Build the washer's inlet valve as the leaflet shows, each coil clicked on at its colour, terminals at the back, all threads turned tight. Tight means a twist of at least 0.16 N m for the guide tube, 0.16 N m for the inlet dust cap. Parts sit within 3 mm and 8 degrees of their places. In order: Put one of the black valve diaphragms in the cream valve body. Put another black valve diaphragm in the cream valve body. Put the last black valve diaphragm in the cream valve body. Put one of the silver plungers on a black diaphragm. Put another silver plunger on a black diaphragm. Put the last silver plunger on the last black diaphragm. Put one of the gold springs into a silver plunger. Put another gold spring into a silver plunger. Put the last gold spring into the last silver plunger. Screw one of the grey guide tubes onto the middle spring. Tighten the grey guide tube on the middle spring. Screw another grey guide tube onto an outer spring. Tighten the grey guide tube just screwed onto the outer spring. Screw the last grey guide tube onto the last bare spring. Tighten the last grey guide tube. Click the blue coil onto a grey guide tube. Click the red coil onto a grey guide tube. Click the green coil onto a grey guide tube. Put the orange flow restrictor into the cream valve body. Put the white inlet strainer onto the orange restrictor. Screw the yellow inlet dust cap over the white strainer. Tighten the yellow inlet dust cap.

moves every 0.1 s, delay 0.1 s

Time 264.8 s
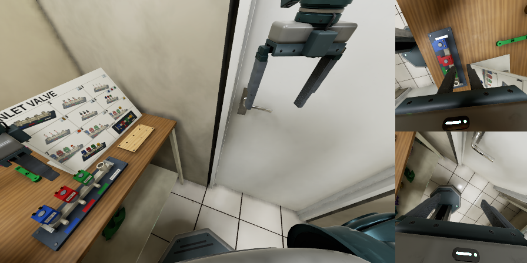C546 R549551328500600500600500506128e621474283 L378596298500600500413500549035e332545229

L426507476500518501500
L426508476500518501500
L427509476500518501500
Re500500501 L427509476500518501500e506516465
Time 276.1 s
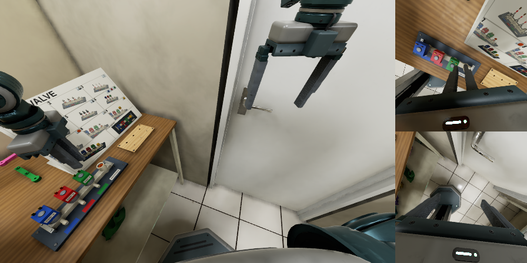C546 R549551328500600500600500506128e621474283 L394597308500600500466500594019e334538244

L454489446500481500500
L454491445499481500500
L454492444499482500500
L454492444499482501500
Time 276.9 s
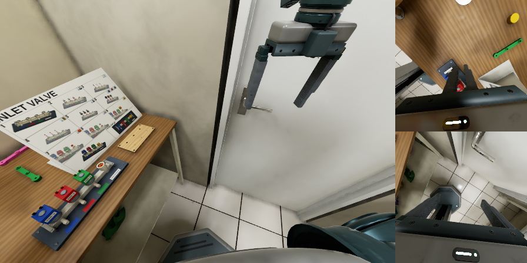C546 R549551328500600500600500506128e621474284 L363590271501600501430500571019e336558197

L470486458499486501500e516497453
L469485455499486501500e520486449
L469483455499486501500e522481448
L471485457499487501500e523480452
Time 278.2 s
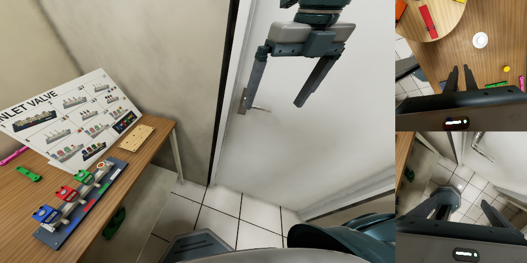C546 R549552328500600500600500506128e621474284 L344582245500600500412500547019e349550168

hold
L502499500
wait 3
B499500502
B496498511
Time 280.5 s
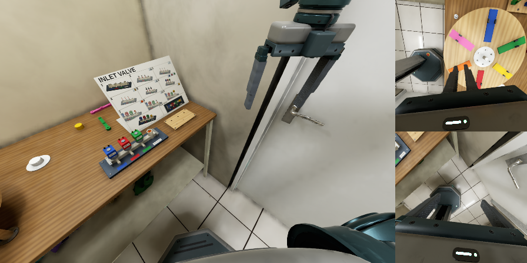C546 R549552328500600500600500506128e621474284 L344582245500600500412500547019e349550168

hold
hold
L499500494500498500500
L496502487500495500500e511492484
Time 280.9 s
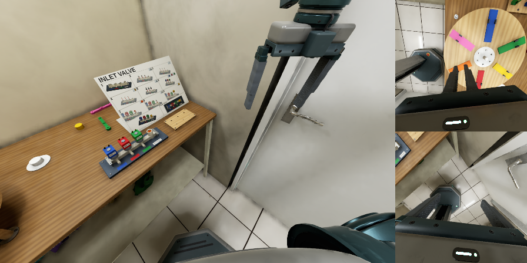C546 R549552328500600500600500506128e621474284 L344582245500600500412500547019e349550168

L492505473500490500500e523484469
L487508461500485501500e535473458
L482511448500480501500e549462448
L477513440500477501500e556458448
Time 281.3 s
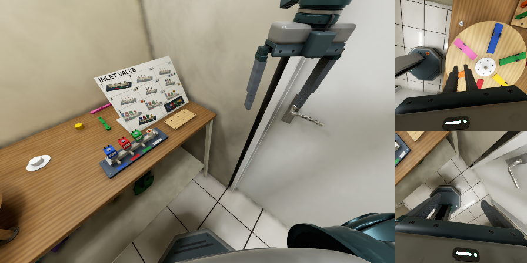C546 R549552328500600500600500506128e621474284 L340585233500600500405500532019e360543155

L475516435500475501500
L473520436500475501500
L473530443500476501500
L472540452500478500500
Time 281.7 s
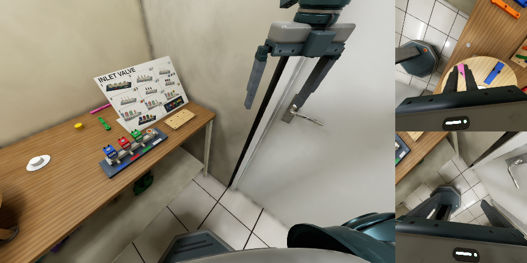C545 R549551328500600500600500506128e621474284 L330592212500600500400500503019e376536141

L474551467500480500500e510519490
L477556480500483501500e500525497
L483552492500488501500
L489543498500492501500
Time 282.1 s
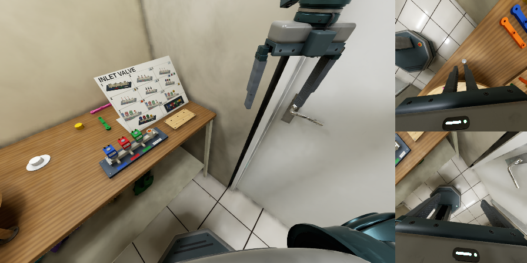C545 R549551328500600500600500506128e621474284 L322611203501600500402501481019e378544139

L496530500
L499520500
L501510500
hold
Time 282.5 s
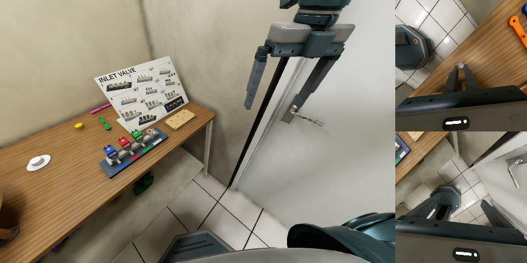C546 R549552328500600500600500506128e621474284 L321620203500600500403500478019e377547139

hold
hold
L500505500500501500500
L500511500500502500500
L500515501
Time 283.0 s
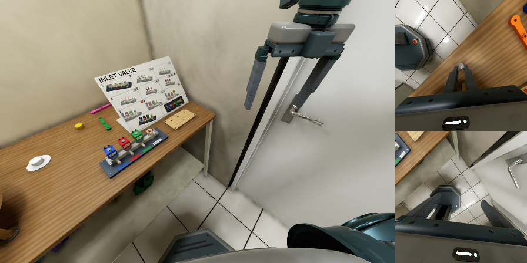C546 R549552328500600500600500506128e621474284 L321621203500600500402500478019e377547139

L500513500e498509501
Re500500500 L500508500
L501503500
hold
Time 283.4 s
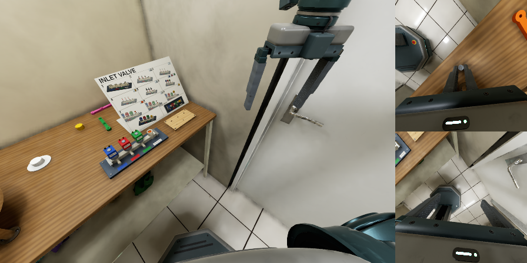C545 R549552328500600500600500506128e621474284 L320626203500600500402500479019e376551140

L501499499500500500481
L501499499
hold
hold
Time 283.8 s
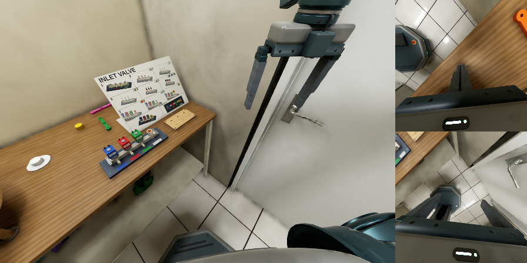C546 R549552328500600500600500506128e621474284 L320626203500600500402500479002e376551140

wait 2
L501494500
L501486500
L504472499500501500500
L508460499500503500500
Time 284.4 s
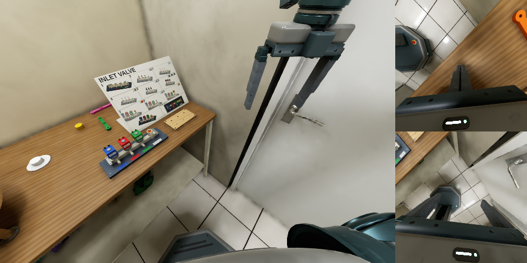C545 R549552328500600500600500506128e621474284 L320624203500600500402500479002e377550140

L517446500500506500500
L526438504500508500500e511476495
L534436513500510500500e509475497
L539441524500511500500e501478503
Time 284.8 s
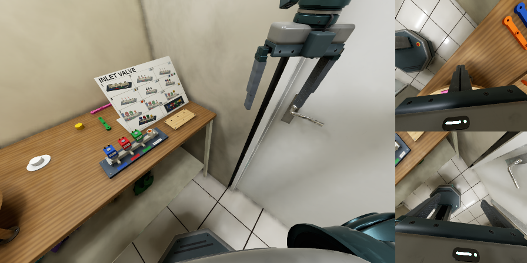C545 R549552328500600500600500506128e621474284 L325608203500600500401500485002e380542138

L541454539500511499500
L541468552500511499500
L539481563500510499500
L537490568500510499500
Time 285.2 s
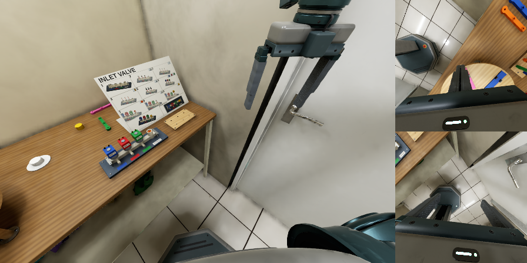C545 R549552328500600500600500506128e621474284 L340589218499600500400499500002e374533143

L536496570500510499500e450494547
L536500570501510499500e448500554
L537501570501509499500e446505562
L538502570501509499500
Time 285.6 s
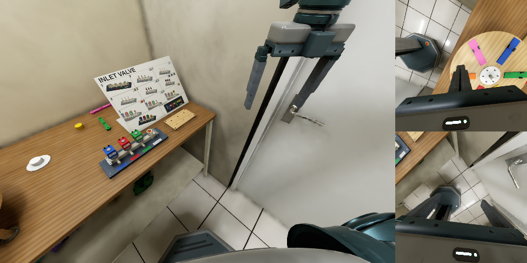C546 R549552328500600500600500506128e621474284 L352588241499600499401499511002e357531161

L539503569501509499500
L540504568501509499500
L540505564501509500500
L540505562501509500500
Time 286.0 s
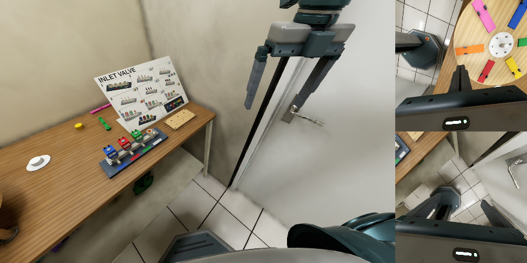C546 R549552328500600500600500506128e621474284 L365589265500600499402500522002e339538190

L540504559501508500500
L541503558501508499500e482548607
L543502558500508499500e494540608
L545501559500508500500e504524605
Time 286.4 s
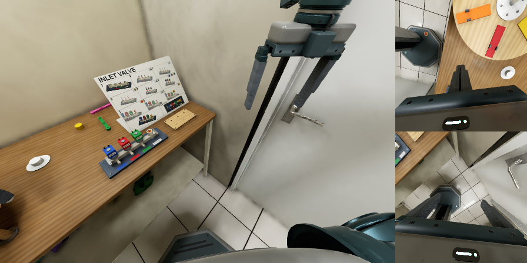C546 R549552328500600500600500506128e621474283 L378591286500600500405500532002e332554226

L548500560500509500500e511505597
L550500560501509500500e517490588
Re500501501 L550500560501509500500e521477578
L549500560501509500500e525471572
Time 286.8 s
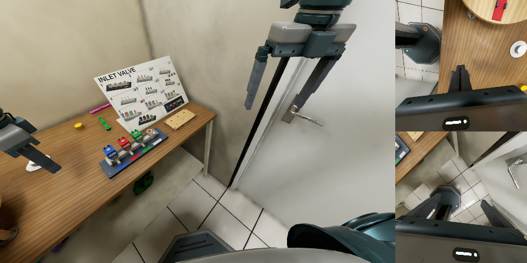C546 R549552328500600500600499506128e621474283 L392591305500600499408501540002e335555252

L548501560501509500500e529474568
L549501560502509500500e533480566
L549503559502509500500e537484563
L549502560502509499500e541489561
